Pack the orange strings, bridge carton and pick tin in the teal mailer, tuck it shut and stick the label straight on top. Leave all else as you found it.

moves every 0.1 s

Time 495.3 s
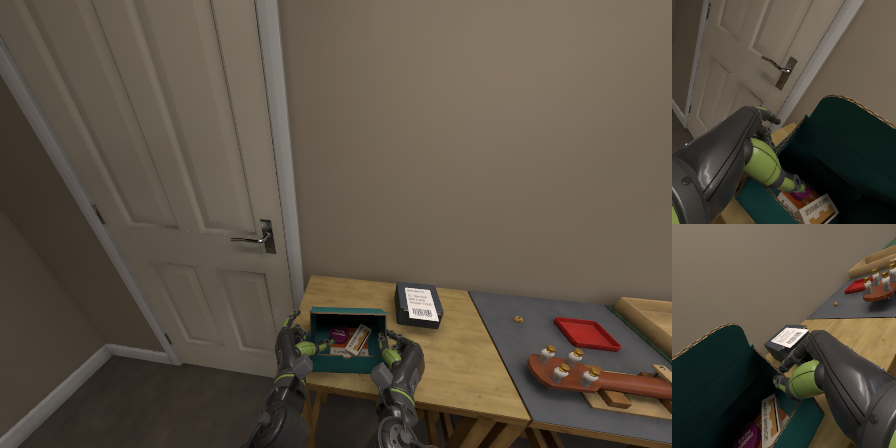C529 R534624335473535590593486533000t516537624i517551625m506545562r490543556l478542551e588629252 L488624342554536577578514439067t515507624i516392622m506457572r490460563l478461557e429638242

L498497494i500505503r500501503l500499503
L496495489r500500502l500500502
L493493485498502501500l500500501
L491491485495505501500r500499501
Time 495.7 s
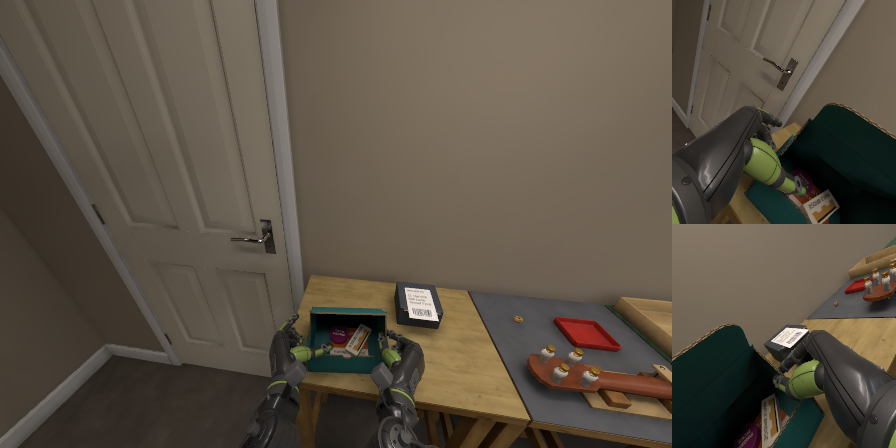C529 R534624335473535590593486534000t516537624i517551625m506545562r490543556l478542551e588629252 L486622338554537575577513438067t515509624i516397625m506456574r490460565l478461559e427637239

L490489497490510502500
L490489510484514503500e467485541
L492489518481518504500e464478556
L493490522480519504500e467472558
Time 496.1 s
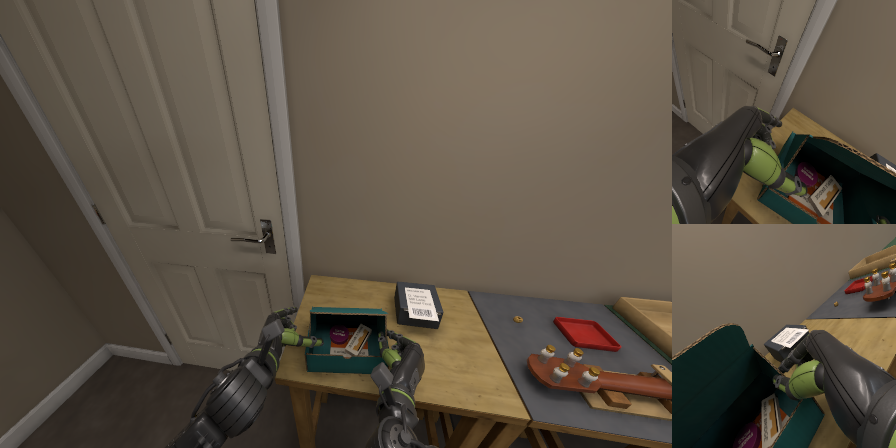C529 R534624335473535590593486534000t516537624i517551625m506545562r490543556l478542551e588628252 L483618341567555550561499421067t515509624i516397625m506456574r490459566l478461559e414631253

L494491523479520504500
L494490524478520505500
L495489527477520505500
L497487530475521505500
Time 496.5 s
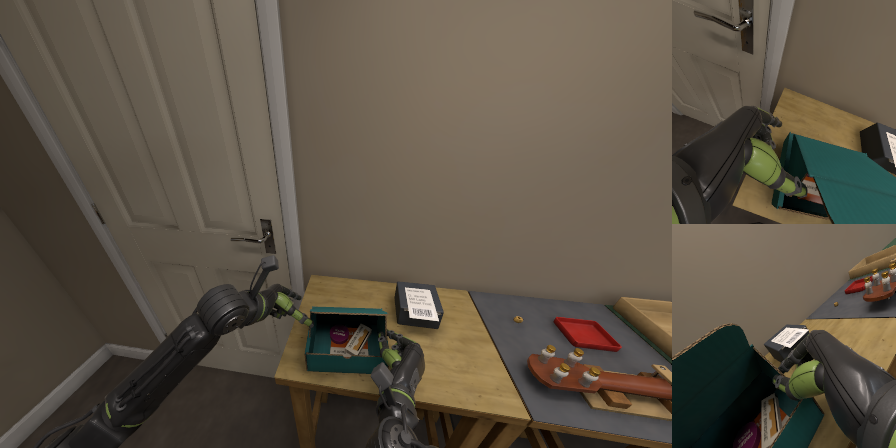C529 R534624335473535590593486534000t516537624i517551625m506545562r490543556l478542551e589628252 L481614351572569509536474411069t515511623i516397625m506456574r490459566l478461559e406617277

L501487532475521505500
L506489533476520505500t500498501
L513492529477519505500
L521495523479518506500
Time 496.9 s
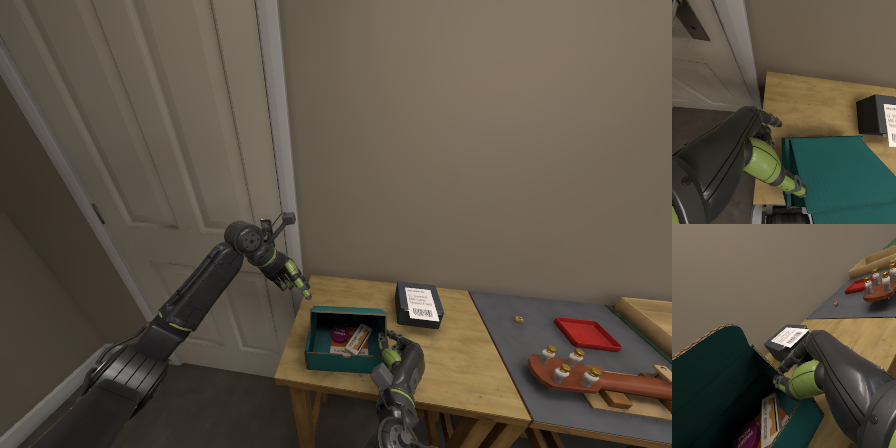C529 R534624335473535590593486533000t516537624i517551625m506545562r490543556l478542551e588629252 L484611362562569463513444418067t515509624i516397625m506456574r490459566l478461559e417602300

L527498518481516507500
L532502512483514508500
Rt498515495i502487495 L537505505484513508500
L536507500486512507500e552465518
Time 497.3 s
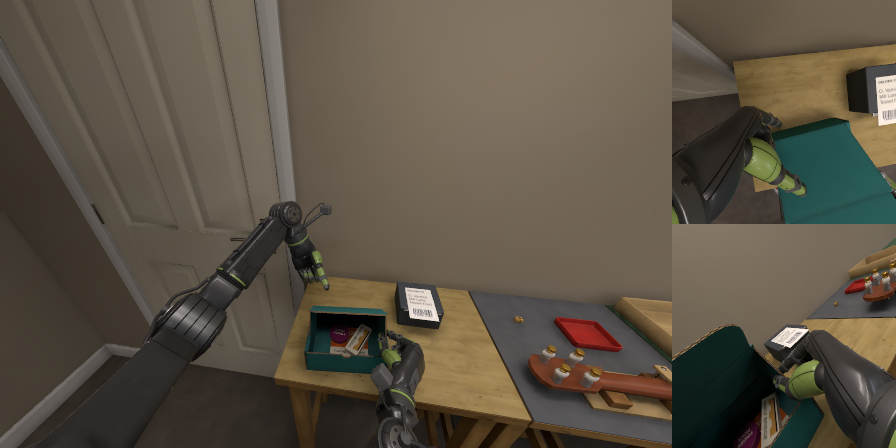C529 R534624335473535590593486533000t516536624i517551625m506545562r490543556l478542551e588629251 L495611365546561436503427432067t515509624i516397625m506456574r490459566l478461559e440587314

L528506498489508506500e542468511
L517504498494504504500
L507502498498502502500
hold
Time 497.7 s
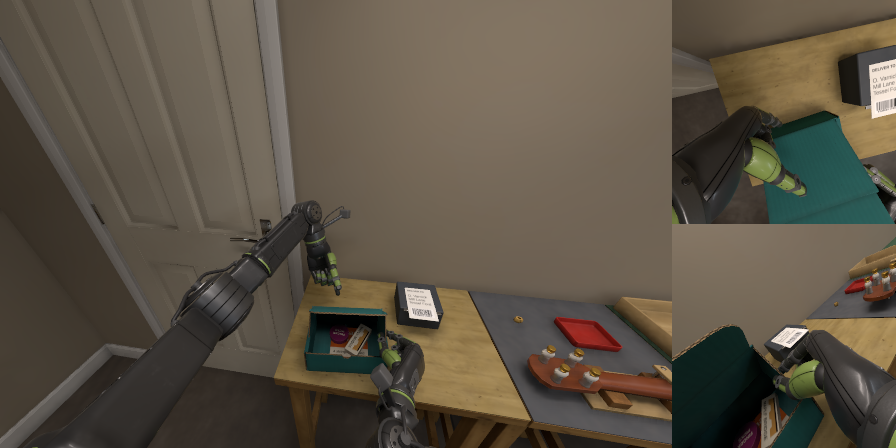C529 R534624335473535590593486534000t516536624i517550625m506545562r490543556l478542551e588629251 L504613364536556425502420441067t515509624i516397625m506456574r490459566l478461559e452578317

L499499499
L500499499500499500500
hold
hold
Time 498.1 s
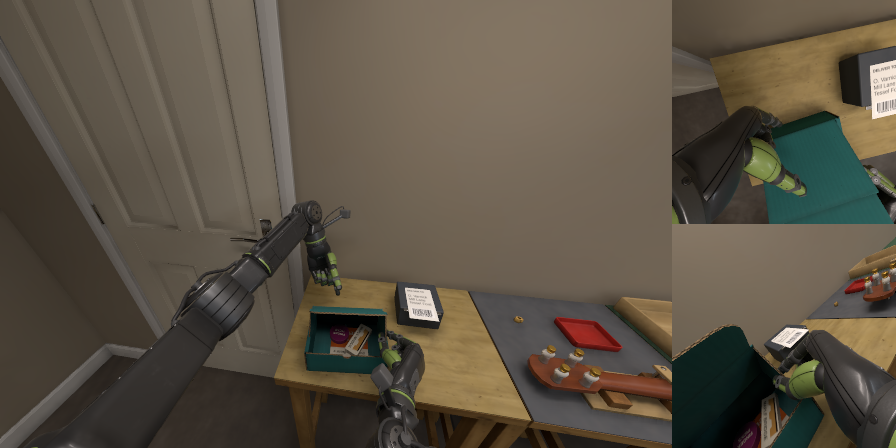C529 R534624335473535590593486533000t516536624i517551625m506545562r490543556l478542551e588629251 L504613364537556426502420441067t515509624i516397625m506456574r490459566l478461559e453578317

L496503495501498500500
L492507490501496500500e476514497
L489512486500495500500
L490513485499495499500
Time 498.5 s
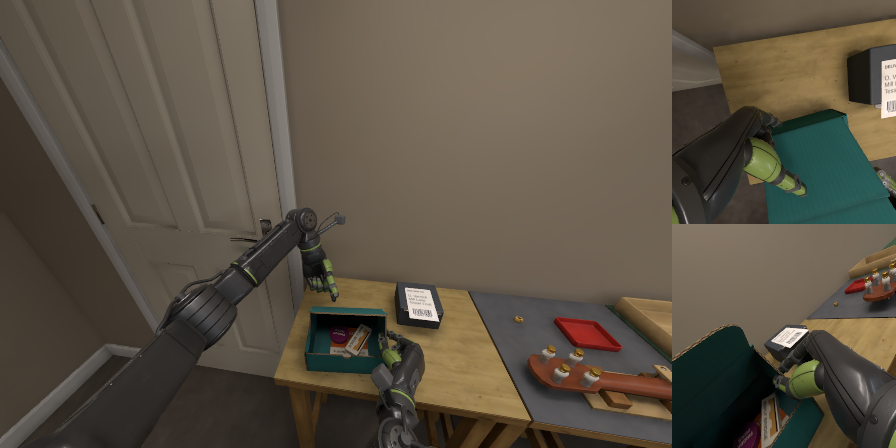C529 R534624335473535590593486534000t515536624i517551625m506545562r490543556l478542551e588629251 L501616361540557428505420440067t515509624i516397625m506456574r490459566l478461559e444583316

L494511487
L497507491499499500500
L500503495
hold
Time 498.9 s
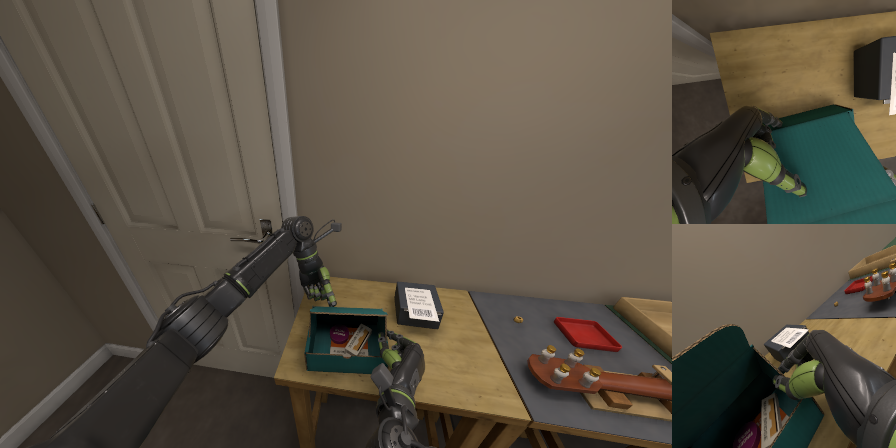C529 R534624335473535590593486534000t515536624i517551625m506545562r490543556l478542551e588629251 L500620358542556429507419441067t515509624i516397625m506456574r490459566l478461559e440588314

hold
Li499500500
Rt499512496i502491496
Rt500504499i501497499
Rt500499500i500501500
Rt500497500i499503500
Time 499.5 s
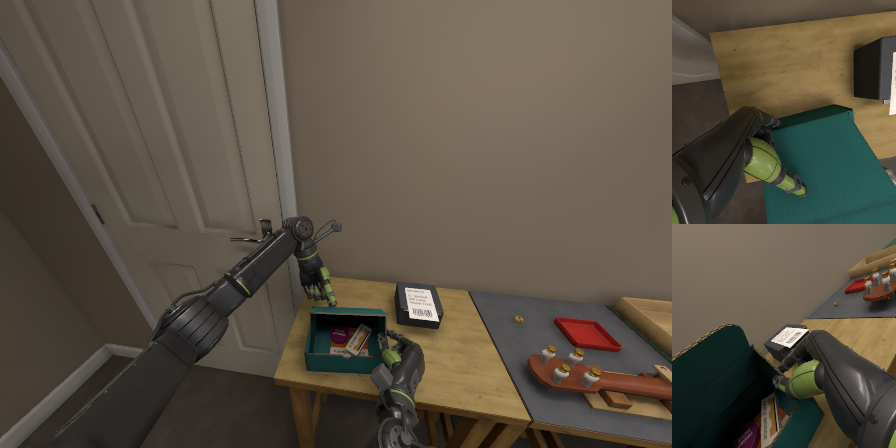C529 R534624335473536589593486534000t516536625i517552626m506545562r490543556l478542551e588629251 L500620357542556428506419441067t515509624i515397625m506456574r490459566l478461559e440588314

Rt499495500i499504500
Rt499483499i498520500m500500504r500498503l501498503 Li500501500
Rt499487500i498520500m500499504r500499503l500499503
Rt500493500i499513500m500499508r500498506l500499504
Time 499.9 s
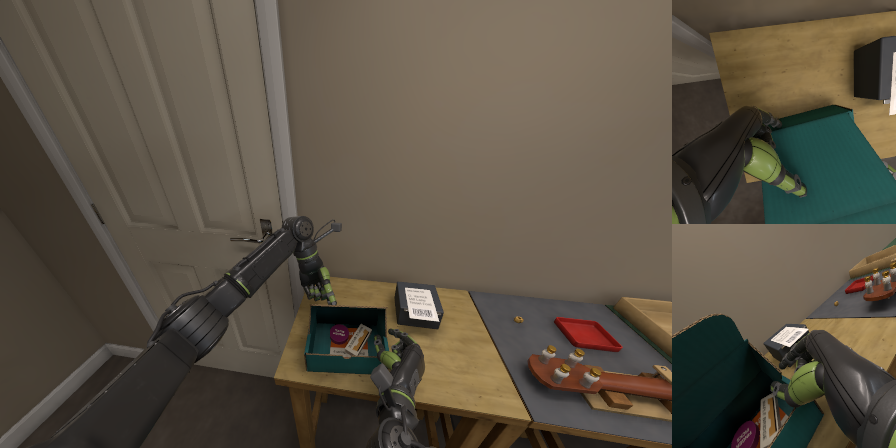C529 R534624335473536589593486534013t515526624i515563626m506545564r490542558l478541552e588628251 L500620357542556428506419441067t515509624i515398625m506456574r490459566l478461559e440588314

Rm500500504l500499502
Rt500502500m500500506l501498504
Rm500499504r500500502
R501497494r500500502l501499503
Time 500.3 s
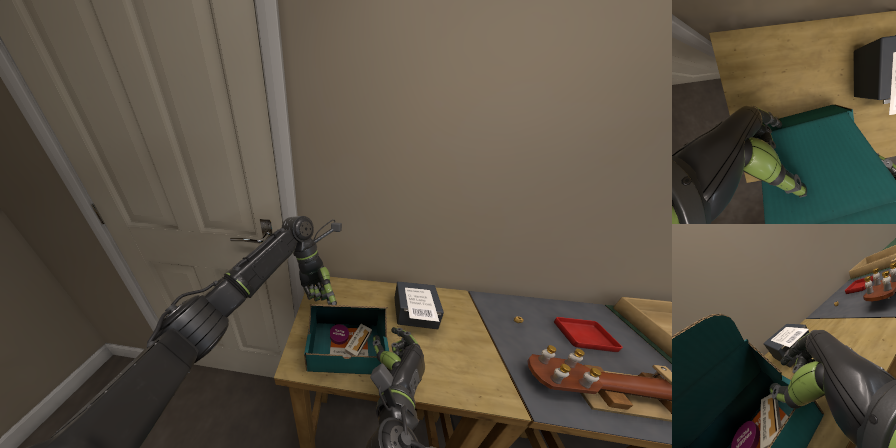C529 R534624335473536589593486534019t515523624i515571626m506543572r490541563l478539557e588628251 L500620357542556428506419441067t515509624i515398625m506456574r490459566l478461559e440588314

R503495488m500500502r500500502
R504493481501499499500r500500502l500500502
R505490478501496497500
R503487482502490493500
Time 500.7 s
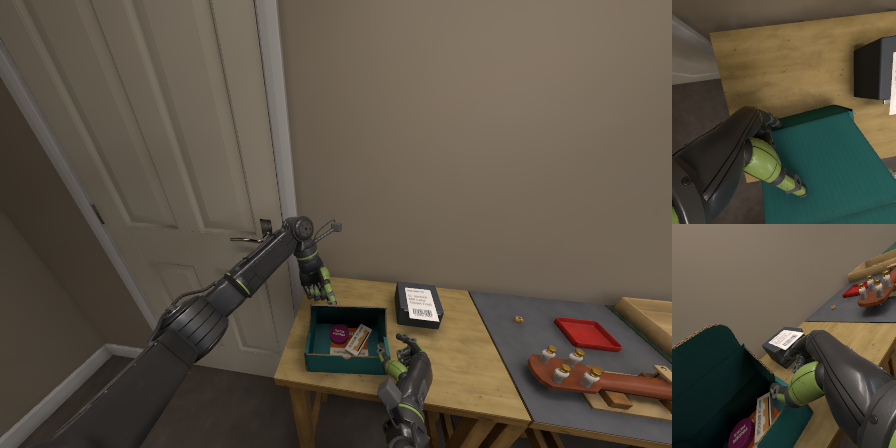C529 R536622328471536589592484536019t515523624i515571626m507543574r490541565l478539559e592628247 L500620357542556428506419441067t515509624i515398625m506456574r490459566l478461559e440588314

R500484489503485489500e531482499
R495483495505480484500e536474504 L500499499
R490483497507476482500e537470504
R485485494509475481500
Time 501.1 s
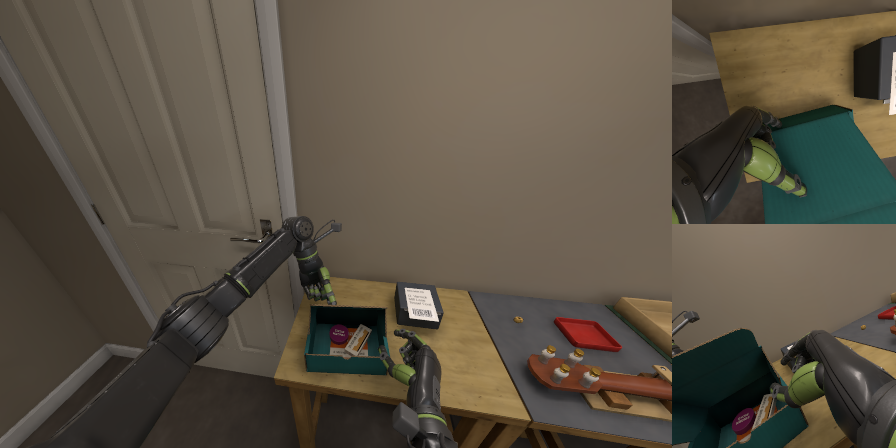C529 R533615325455538581573463558019t515523624i515571626m507543574r490541566l478539560e606619248 L499620357542556428506419441067t515509624i515398625m506456574r490459566l478461559e440588314

R481485489510475481500
R475485485511476481500
R471483484513477480500
R467479486515481479500e504485518
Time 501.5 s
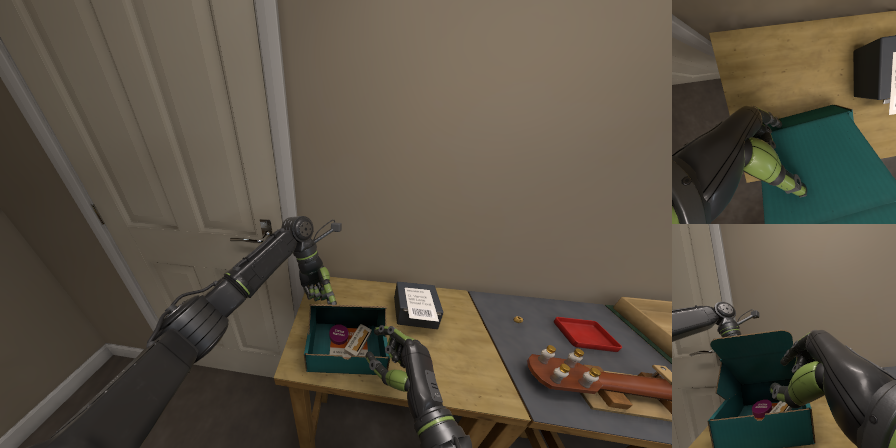C529 R522609319440542568535437569019t515523624i515571626m507543574r490541566l478539560e614609249 L499620357542556428507419441067t515509624i515398625m506456574r490459566l478461559e440588314

R464473490516487479500e493490529
R463468498515496479500e477499540
R465466506514506479500e460505548
R469468511510515481500e445509550
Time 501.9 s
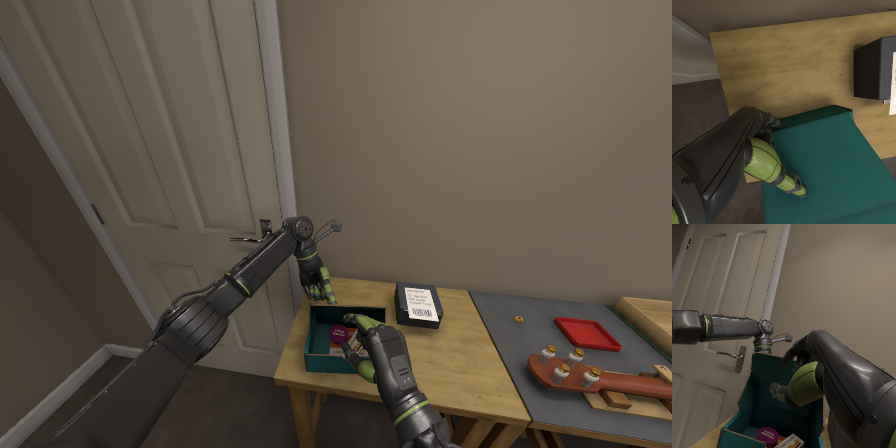C529 R507597319450545574506417555019t515523624i515571626m507543574r490541566l478539560e605608265 L499620357542556428507419441067t515509624i515398625m506456574r490459566l478461559e440588314

R475473513507520484500e437509544
R482481510504518488500e446506531
R489488506502513493500
R496493502
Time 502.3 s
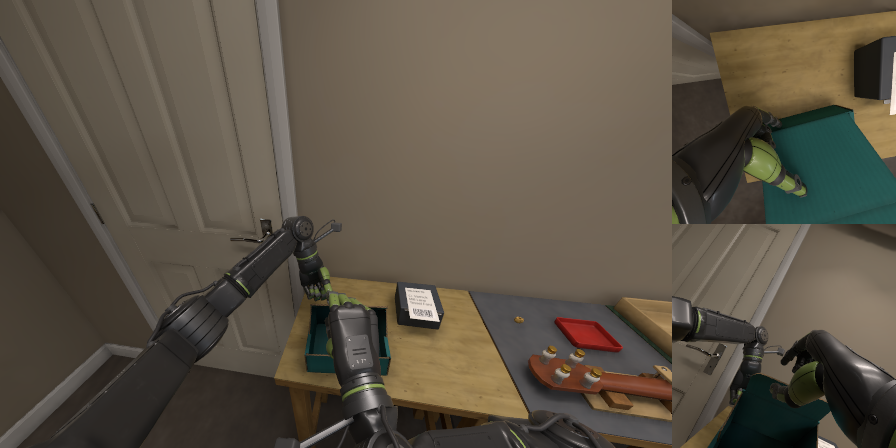C529 R501589324478547586503413549019t515523624i515571626m507543574r490541566l478539560e583611279 L500620357542555428506419441067t515509624i515398625m506456574r490459566l478461559e440588313

R500497499500502499500
hold
hold
R502504505t500505500i500493500
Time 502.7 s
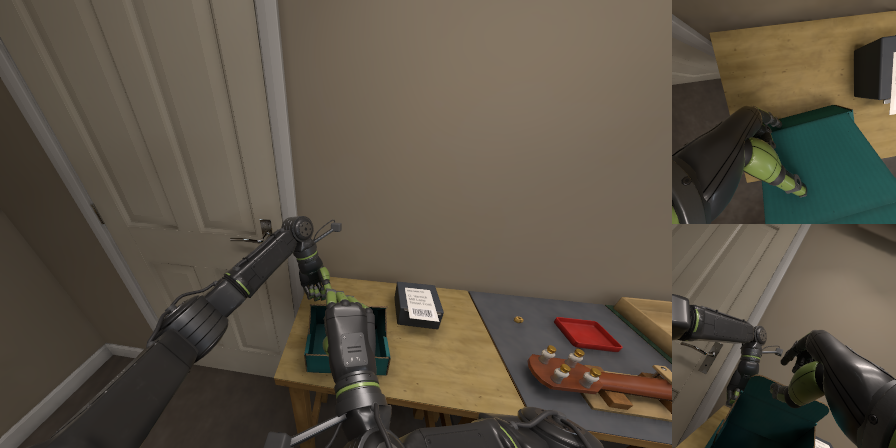C529 R500588325480547586503413549019t515523624i515571626m507543574r490541566l478539560e581611279 L499620357542556428507419441067t515509624i515398625m506456574r490459566l478461559e440588313

R503509511
R503514514503500500500i500493500
R502517513506499500500t500504500i501493500
R501515509508499500500t500504500i501493500e509500495
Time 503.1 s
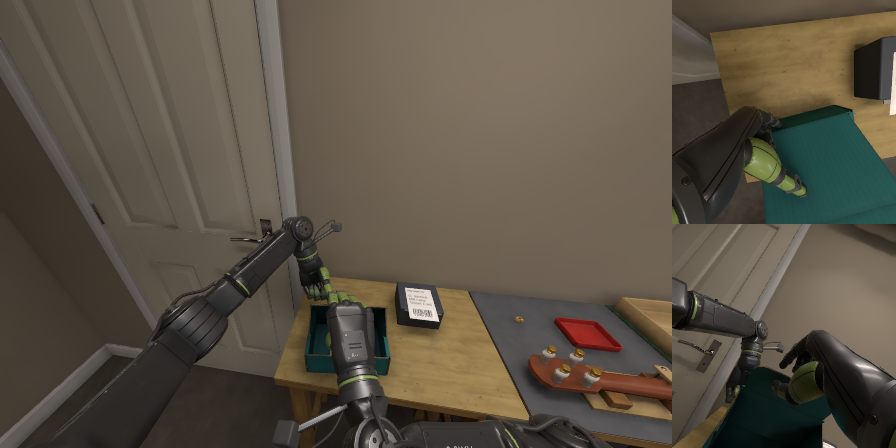C529 R501593330480545587503411546011t515528624i515564626m507543574r490541566l478539560e585612277 L500620357542556428507419441067t515509624i515398625m506456574r490459566l478461559e440588313

R501510505507500500500t500504500i501493500
R500504501504500500500t500504500i501493500
Rt500504500i501493499
Rt500504500i500498499
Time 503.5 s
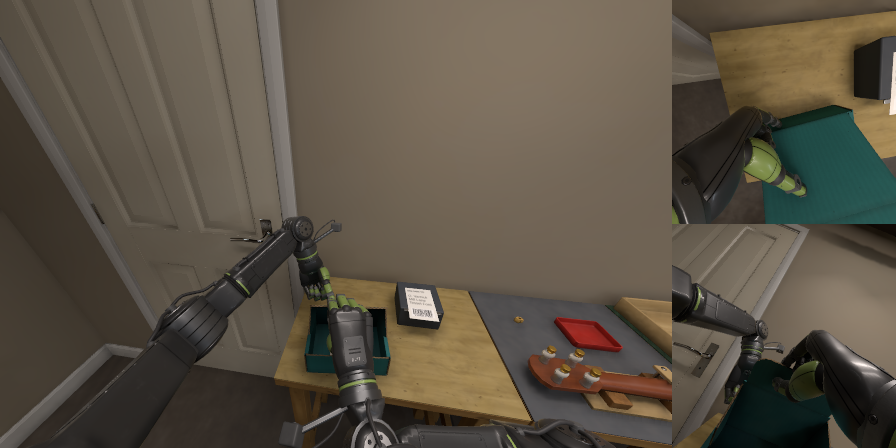C529 R501596332479537590503408539001t515533624i516555626m506543574r490541566l478539560e586612276 L500620357542556428506419441067t515509624i515398625m506456574r490459566l478461559e440588313

Rt500505500
Rt500505500
Rt500505500
Rt500504499i501495499
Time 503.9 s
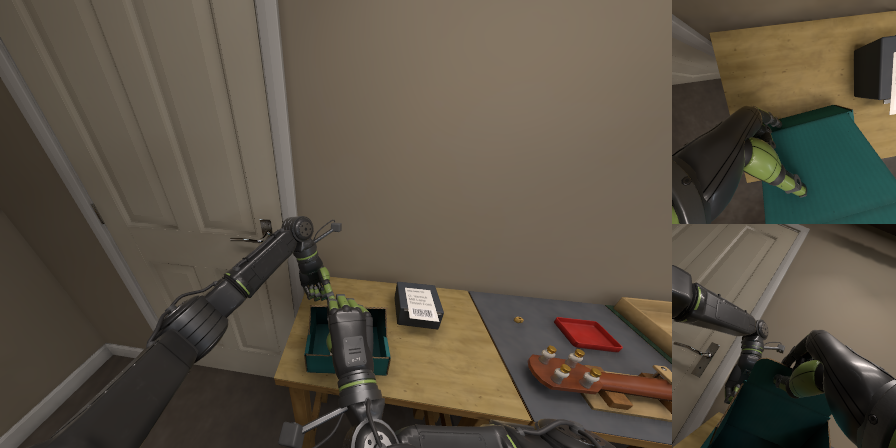C529 R501596332479538590502408539000t515538625i516556626m506543574r490541566l478539560e586612276 L500620357542556428506419441067t515509624i515398625m506456574r490459566l478461559e440588313

Rt501515494i503483493m500500498r500500498l501501498
Rt503525488i506473486m500500497r500500497
R501499499501500500500t503529485i506472484m500500497l501501497
Rm500500497r500500497l501500497
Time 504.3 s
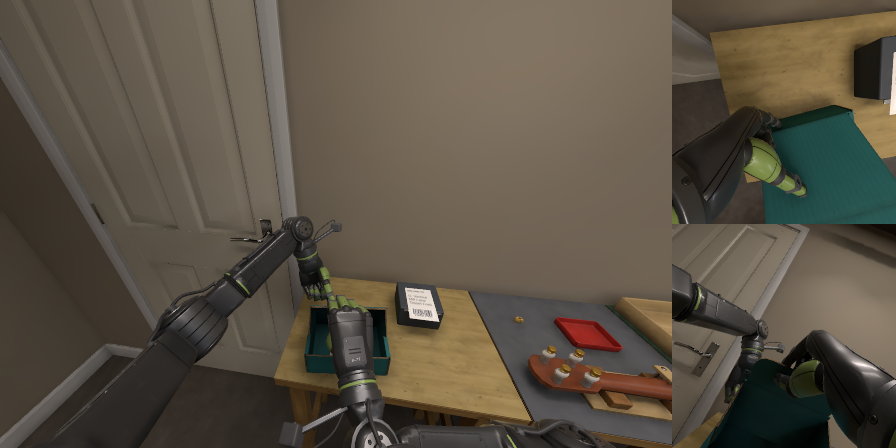C529 R502597332479538590502408539000t516540624i517552624m507543571r490541563l479540557e586612276 L500620357542556428506419441067t515509624i515398625m506456574r490459566l478461559e440588313

Rt503528486i506473485m500500497r500500497
R500498499m500500497l500500498
Rm500500497r500500497l500500498
R500499498502500500500 Lt499499500
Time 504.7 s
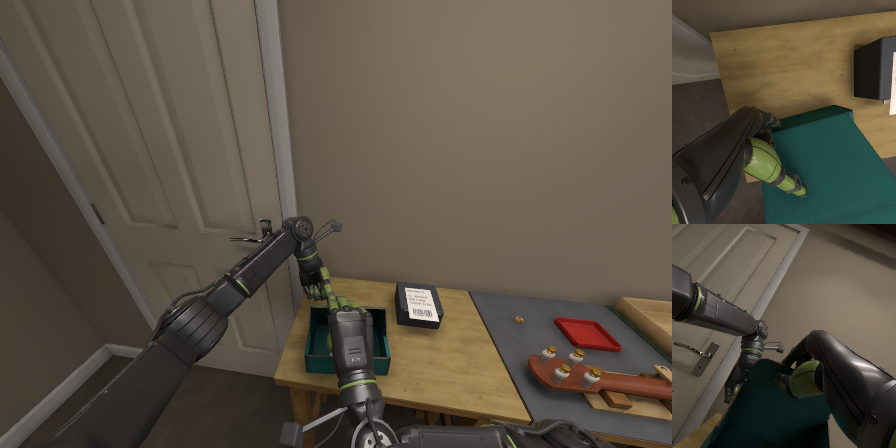C529 R502596332479537590502408539000t516540624i517552624m507544568r490541560l479540555e586612276 L499620357542556428506419441067t515509624i515398625m506456574r490459566l478461559e440588313

R500501497506500500500m500500497r500501497l500501498
R500504496511500499500
R500507494517500499500m500500497r500501498l500501498
R500510493521500499500e500504496
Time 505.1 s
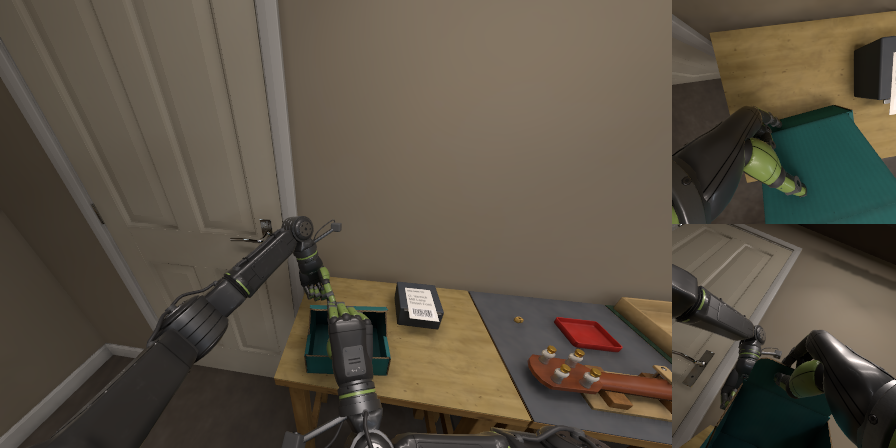C529 R501598331480524595501403524000t516540624i517552625m507544565r490541557l478541552e587614274 L500620357542555428506419441067t515509624i515398625m506456574r490459566l478461559e440588313

R500512494523500499500e498503499 Lt500499500
R500512495524500499500m500501499r500501499l500501499e494503501
R500513496524500499500e490503502 Lt500501500
R499514497524500499500
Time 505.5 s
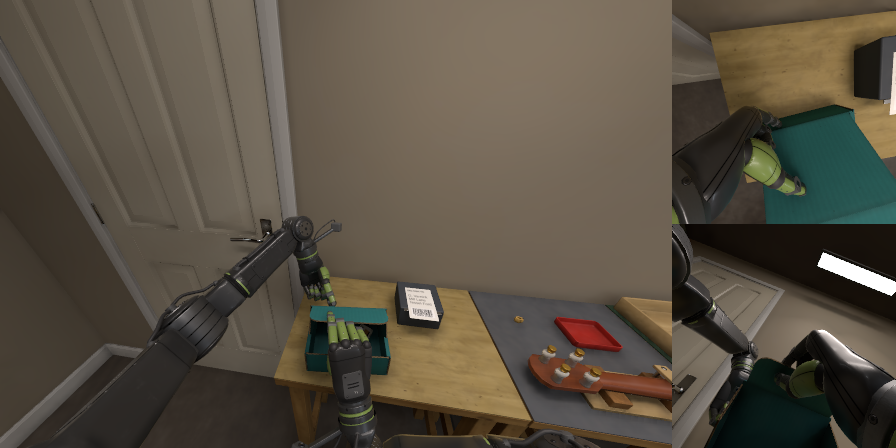C529 R502601329480495598500400495000t516540623i517553625m507544563r490542556l478541551e585615274 L500620357542556428507419441066t515508624i515398624m506456574r490459566l478461559e440588314

R499516498524500499500
R500517500521500499500
R500518503516500499500
R500517505511500499500
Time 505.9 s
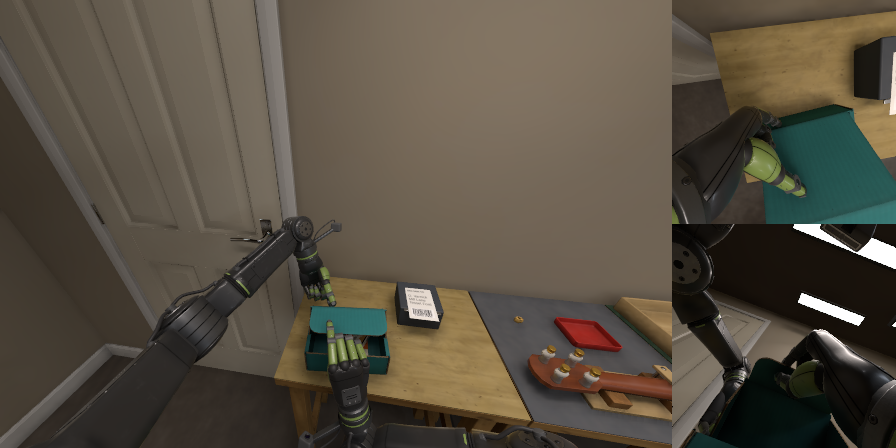C529 R501608329479462590498408461000t516541623i517553625m507545563r490542556l478542551e577617275 L500620358542556429507420441068t514510624i515397624m506456574r490459566l478461559e440588314

R500513505
R501508504502501500500
R501503503500501500500
Li500504501
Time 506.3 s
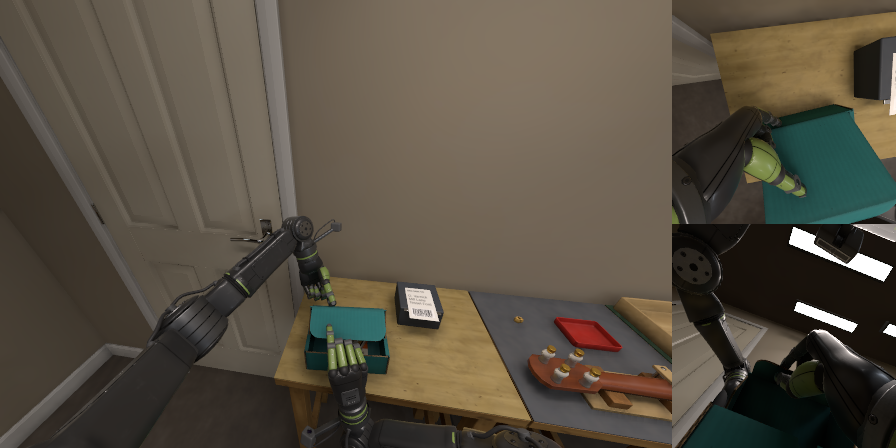C529 R501611330478457587498411455000t515541623i517553625m507545563r490542556l478542551e574618276 L500620358542556429506420441068t514509624i515396624m506456574r490459566l478461559e440588314

Li500505501
Li500506501
R501500501496501500500t502514495i503485494 Li500508502
R501501500491501500500t500499500i500499500 L500499499i499509502
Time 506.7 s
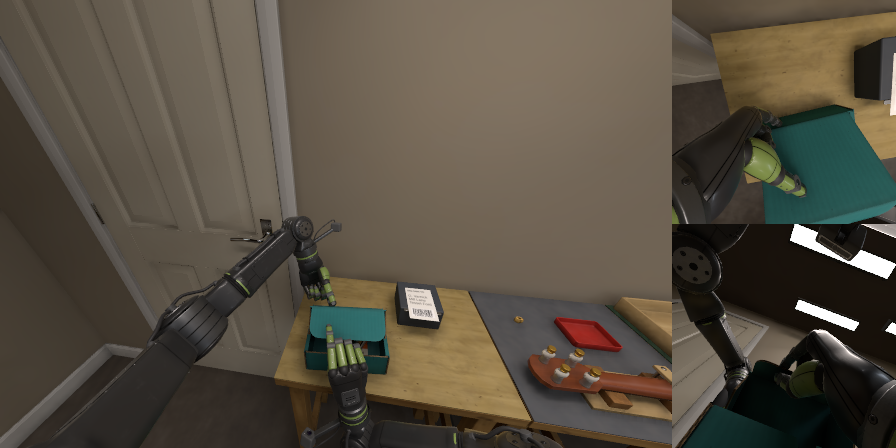C529 R501612330478460589498409458000t516541623i518553625m507545563r490542556l478542551e574618275 L499620358542556429507420441067t514509624i516397624m506456574r490459566l478461559e440588314

R501503500483502501500t500498500i499502500 L501499499i499511503
R501503500476502502500t499496500i498503500 L501499499500501500500i499511503
R502503500472502502500t500489500i499509499m500500502r500499502l500499501e517502490 L501498499i500512503
R502502500471501501500t500486501i499513499m500499505r500497503l501497503 L501498498501501500500i500512502
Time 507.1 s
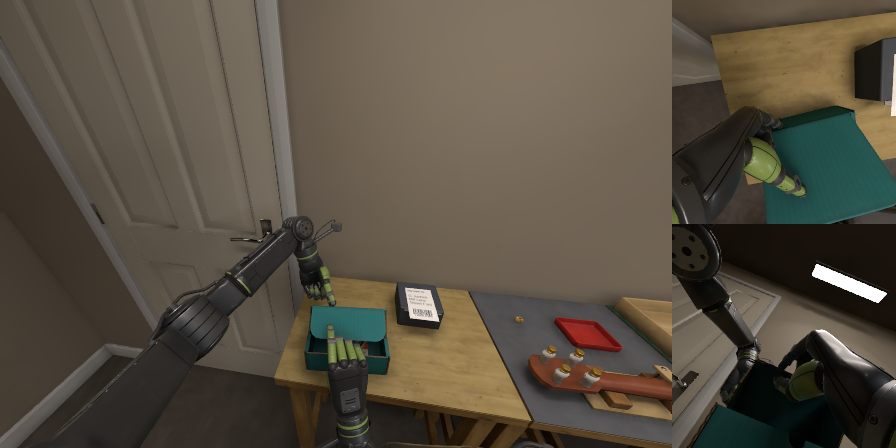C529 R501615330481492598500400491005t515534623i516563626m507545564r490542557l478541551e580620271 L499620358542556429506420441065t514509624i515402626m506456574r490459566l478461559e441588314

R502502501471500501500i499512498m500499504r500498506l500499504 L501498497502501500500
R502502502471500502500i499508499m500499507l501499503 L501499496503500500500
R501501502472500502500m500500506r500500503l500501504e508499497 L501499495503500500500t500499500i499508501
R501502502471500502500t500499500m500500506r500500502l501499504 L501500495504500500500
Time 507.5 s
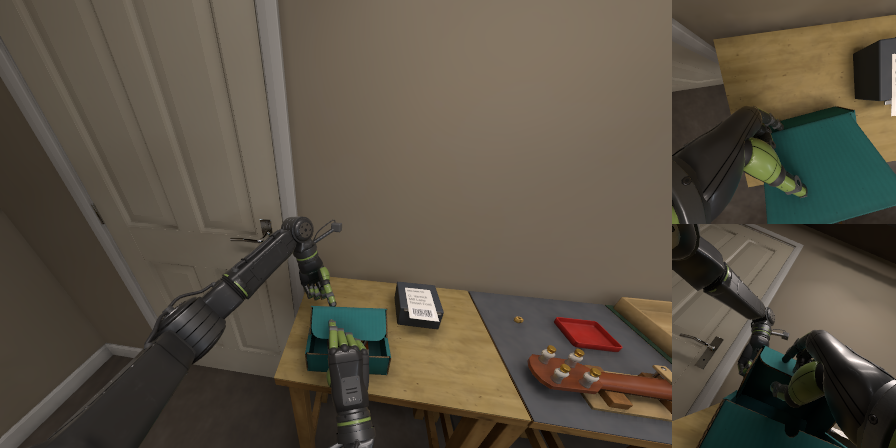C529 R501617330480531593503405532019t515525624i515576624m507543572r490540562l478540556e585620268 L499620358541560431506423437064t515510624i515405626m506456574r490459566l478461559e439589313

R501502502474500501500i500497500r500500502l500499504 L502500495505500500500
R501502502480500501500i500496500r500500502 L502500495504500501500
R501502501487500501500i500496501r500500502l500500501 L501500495503500501500
R501502500493500500500i500495501r500500502 Lt500498501
